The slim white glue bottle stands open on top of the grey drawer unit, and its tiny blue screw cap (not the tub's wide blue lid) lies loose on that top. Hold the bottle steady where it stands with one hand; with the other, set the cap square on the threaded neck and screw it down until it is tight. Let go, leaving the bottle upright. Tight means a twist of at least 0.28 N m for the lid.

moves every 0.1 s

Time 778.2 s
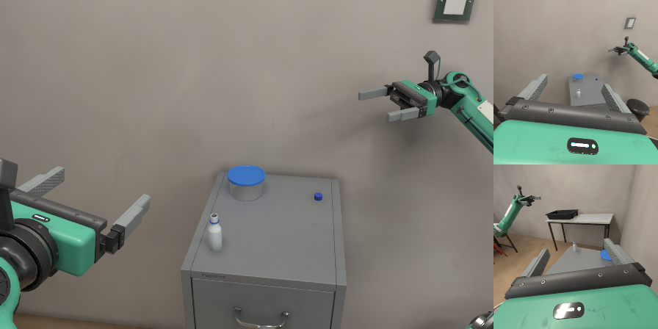C529 R574598491406507468467494594110e682641452 L456577370525507596595518474110e487632260

R501499499500500500484 L501499499500500500489
R499503498499500498500 L503504503
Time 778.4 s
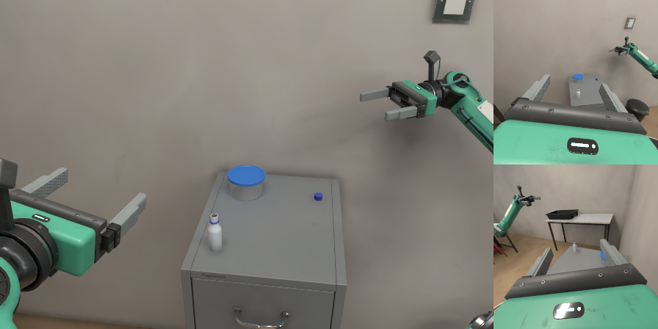C529 R574598491406507468467494594094e682641452 L456577370525507596595518474099e487632260

R495509496498500495482 L505511509499500500488
R489517493496500491500 L508521518
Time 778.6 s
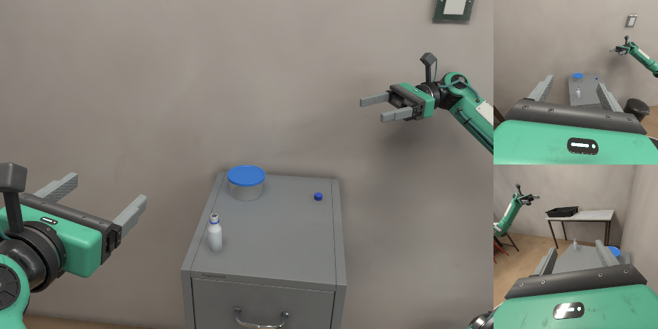C529 R572601490406511467467497594078e683641452 L457580372525508596595518474088e487633261

R484525491494501486485 L510529525498500499489
R480533489493502481500 L514539532497499498500
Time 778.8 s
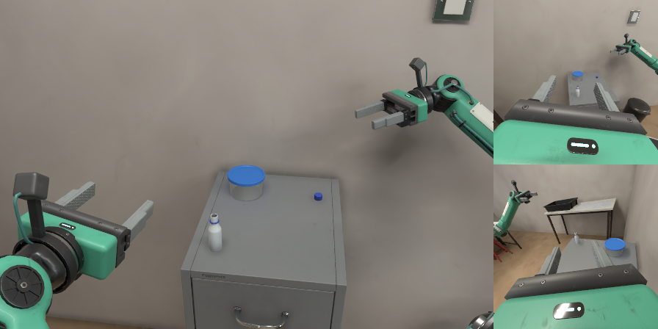C529 R568607488408520467468506595062e683639453 L459587379525510596595517473077e488635262

R478539488492503477484 L516546536497499498489
R477542490492504474500 L517550538496499498500
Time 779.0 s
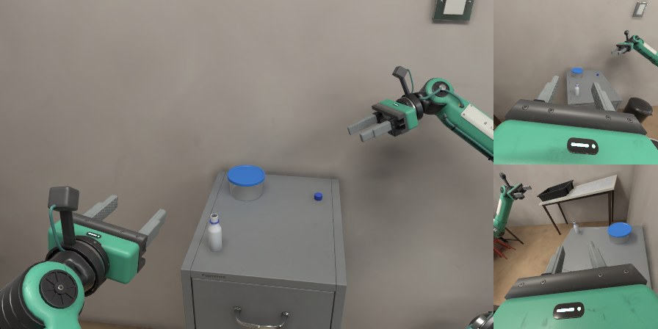C529 R563616485412535468472517594046e682637455 L463598387525511596595515474066e489638264

R477544493493507471500 L516551539495499497500
R479542498495509470500e477484515 L516551539495498497500
